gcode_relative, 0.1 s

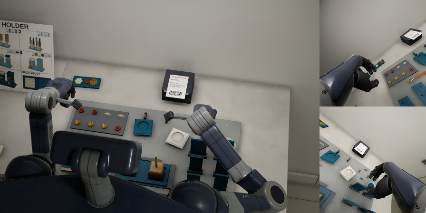R 500 -181 227, 0 0 -100, 100 0 0, 22, tips 15 28 124, 24 65 125, 6 65 125, -10 40 66, -21 39 60. L 498 271 285, 18 2 -98, -98 1 -18, 22, tips 15 -28 125, 23 -65 125, 6 -65 125, -10 -40 67, -21 -39 60. Base. Camera -419 -242 1621, 57 12 -81, 18 -98 -2

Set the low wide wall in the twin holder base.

T1 G91 G1 X0.0 Y0.0 Z0.0 A0.0 B0.0 C0.0 S22.3
T2 G91 G1 X-0.2 Y-1.2 Z-0.8 A0.0 B0.0 C0.0 S21.9
